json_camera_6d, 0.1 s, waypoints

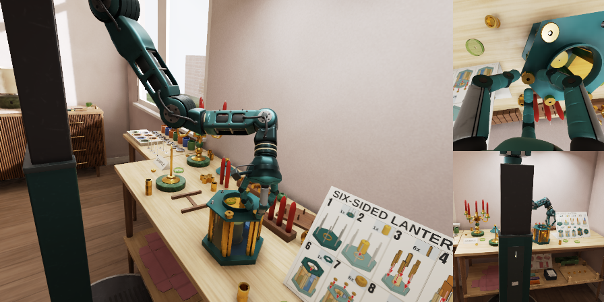R 88 162 666, -9 94 33, -1 -33 94, 33, tips 0 -25 152, 22 12 152, -22 12 153. Base. Camera 544, 9 -94 -33
{"arm": {"position": [0.088, 0.162, 0.666], "rotation": [-0.996, -0.085, -0.040, -0.010, -0.333, 0.943], "gripper": 0.033, "thumb": [0.000, -0.025, 0.152], "index": [0.022, 0.012, 0.152], "middle": [-0.022, 0.012, 0.153]}, "base": [0.000, 0.000, 0.000]}

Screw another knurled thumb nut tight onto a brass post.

{"arm": {"position": [0.088, 0.166, 0.667], "rotation": [-0.869, 0.083, -0.488, -0.486, -0.330, 0.809], "gripper": 0.033, "thumb": [0.000, -0.025, 0.152], "index": [0.021, 0.012, 0.152], "middle": [-0.022, 0.013, 0.153]}, "base": [0.000, 0.000, 0.000]}
